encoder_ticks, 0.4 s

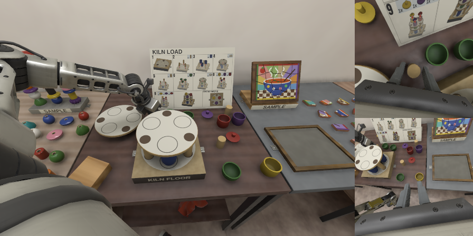R joints 113 73 -94 130 -79 59 9, 399 -166 275, 41 50 -77, 77 -64 -1, 19. L joints 100 72 -124 100 -106 45 36, 478 398 36, 38 0 -92, 0 -100 0, 44. Torso joints 372. Base. Head 32 43. Camera 111 44 471, 63 39 -68, 53 -85 0
3328,2877,975,3528,1146,2722,2151,19,3182,2867,632,3185,845,2562,2456,44,372,0,0,2048,2410,2532

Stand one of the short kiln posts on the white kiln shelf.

3328,2878,975,3529,1146,2722,2151,19,3186,2870,634,3188,847,2567,2453,22,372,0,0,2048,2410,2530
